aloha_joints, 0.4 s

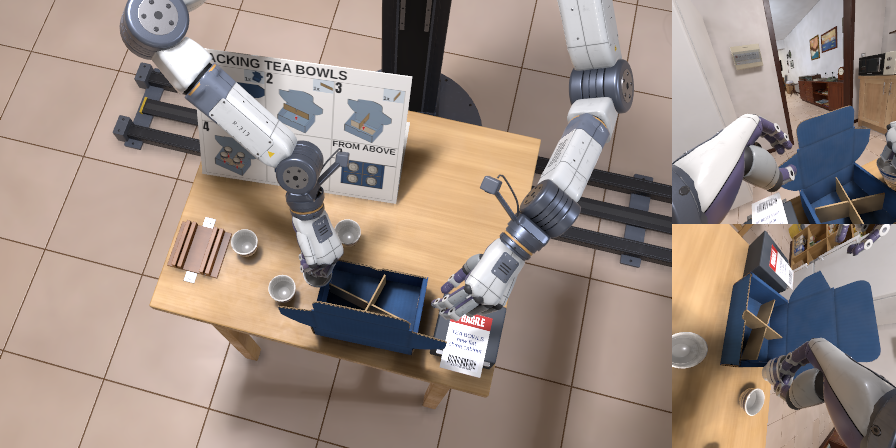R joints 93 32 -122 95 47 -40 33, 622 -145 145, 25 -36 -90, 67 74 -11, 0, tips 15 38 124, 24 54 125, 8 53 125, -10 42 56, -22 42 51. L joints 36 23 -24 87 56 -46 10, 688 98 254, 24 -59 -77, -89 18 -42, 23, tips 15 -28 124, 24 -66 126, 7 -66 125, -10 -40 66, -21 -39 59. Torso joints 792. Base. Camera 1000 18 1478, -32 -9 -94, -12 99 -5
[0.631, 0.406, -0.424, 1.526, 0.980, -0.798, 0.178, 0.24, 0.015, -0.028, 0.124, 0.024, -0.066, 0.126, 0.007, -0.066, 0.125, -0.010, -0.040, 0.066, -0.021, -0.039, 0.059, 1.629, 0.566, -2.127, 1.655, 0.815, -0.706, 0.575, 0.00, 0.015, 0.038, 0.124, 0.024, 0.054, 0.125, 0.008, 0.053, 0.125, -0.010, 0.042, 0.056, -0.022, 0.042, 0.051, 0.792, 0.000, 0.000, 0.000]

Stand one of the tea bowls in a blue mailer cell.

[0.628, 0.406, -0.424, 1.530, 0.977, -0.798, 0.181, 0.24, 0.015, -0.028, 0.124, 0.024, -0.066, 0.126, 0.007, -0.066, 0.125, -0.010, -0.041, 0.065, -0.021, -0.040, 0.059, 1.575, 0.354, -2.116, 1.354, 0.965, -0.638, 0.471, 0.00, 0.019, 0.057, 0.116, 0.021, 0.043, 0.121, 0.006, 0.044, 0.120, -0.010, 0.042, 0.056, -0.021, 0.041, 0.052, 0.793, 0.000, 0.000, 0.000]
